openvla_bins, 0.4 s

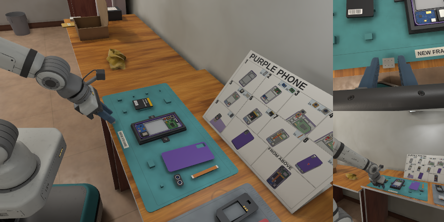R -194 16 697, 45 51 73, 40 62 -67, 31. Base. Camera 513, 6 -75 -66

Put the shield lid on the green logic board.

126 136 135 128 128 128 72 128 128 128
